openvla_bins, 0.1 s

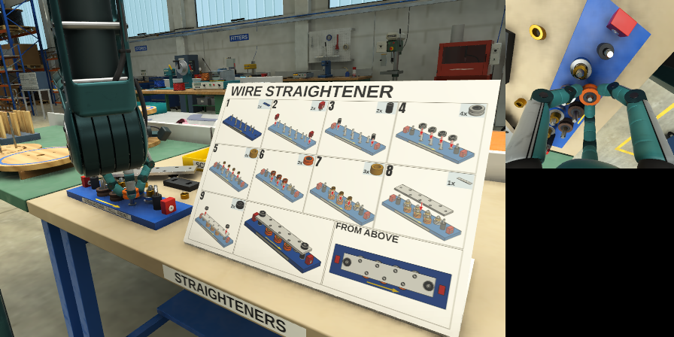R -264 45 752, 4 96 28, -61 25 -75, 28, tips 0 -22 152, 19 11 152, -20 11 153. Base. Camera 295, -5 -96 -28

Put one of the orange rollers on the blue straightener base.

128 132 129 128 128 128 21 128 128 128 128 128 128 128 128 128 128 128 128
